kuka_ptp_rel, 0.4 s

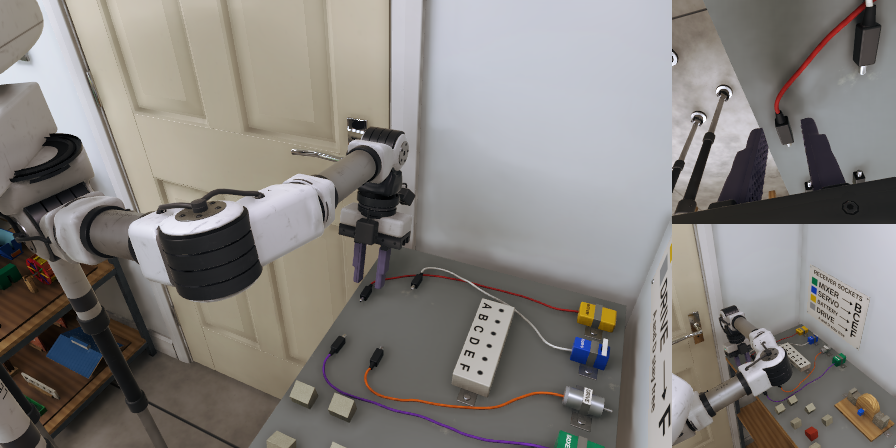R joints 46 104 -96 104 -79 99 -1, 701 -9 31, -16 -27 -95, 84 -54 1, 30. Torso joints 579. Base. Camera 623 -641 608, 4 81 -59, 99 -9 -6

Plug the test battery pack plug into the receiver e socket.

PTP_REL {A1 0.63, A2 -0.96, A3 -1.31, A4 0.71, A5 -1.28, A6 -1.16, A7 0.12}
